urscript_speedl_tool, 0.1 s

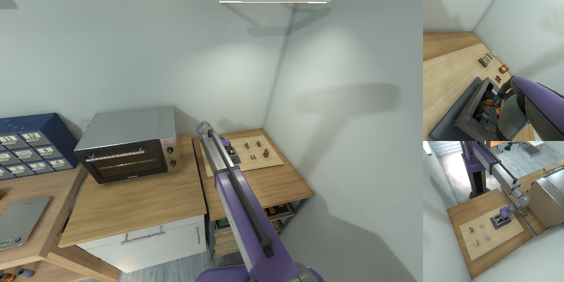R 81 710 704, 8 99 -13, 98 -6 18, 0, tips 18 36 104, 19 58 104, 7 32 71, -8 29 64, -17 31 56. Base. Camera 787, 0 66 75, 100 0 0

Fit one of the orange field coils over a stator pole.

speedl(in_tool([0.004, -0.003, 0.023, 0.00, 0.00, 0.00]), a=5)
rq_move(255)
set_thumb([0.000, 0.000, 0.000])
set_index([0.000, 0.000, 0.000])
set_middle([0.000, 0.000, 0.000])
set_ring([0.000, 0.000, 0.000])
set_little([0.000, 0.000, 0.000])
set_base([0.000, 0.000, 0.00])
